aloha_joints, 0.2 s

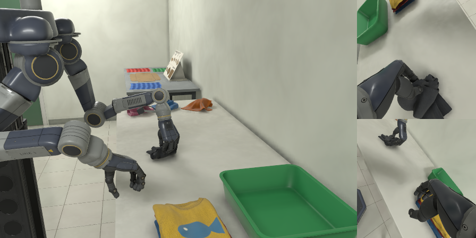R joints -29 -43 58 125 68 -69 -51, 280 -282 917, 8 5 -100, 85 53 9, 41, tips 15 19 124, 21 75 125, 4 75 125, -12 76 122, -27 78 110. L joints 22 22 -36 85 28 -92 -53, 446 135 841, -11 31 -95, -32 89 32, 6, tips 14 -29 125, 17 -50 125, 4 -50 126, -13 -48 123, -27 -49 109. Torso joints 650. Base. Camera 300 -1071 1377, 17 94 -31, 98 -18 -1
[0.376, 0.389, -0.620, 1.486, 0.484, -1.612, -0.930, 0.07, 0.014, -0.029, 0.125, 0.017, -0.050, 0.125, 0.004, -0.050, 0.126, -0.013, -0.048, 0.123, -0.027, -0.049, 0.109, -0.512, -0.756, 1.014, 2.188, 1.184, -1.197, -0.889, 0.43, 0.015, 0.019, 0.124, 0.021, 0.075, 0.125, 0.004, 0.075, 0.125, -0.012, 0.076, 0.122, -0.027, 0.078, 0.110, 0.650, 0.000, 0.000, 0.000]

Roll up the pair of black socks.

[0.425, 0.357, -0.585, 1.541, 0.540, -1.613, -0.981, 0.00, 0.017, -0.056, 0.116, 0.019, -0.036, 0.120, 0.004, -0.042, 0.122, -0.013, -0.048, 0.122, -0.027, -0.050, 0.109, -0.512, -0.756, 1.014, 2.188, 1.184, -1.197, -0.889, 0.43, 0.015, 0.019, 0.124, 0.021, 0.075, 0.125, 0.004, 0.075, 0.125, -0.012, 0.075, 0.122, -0.027, 0.077, 0.110, 0.650, 0.000, 0.000, 0.000]
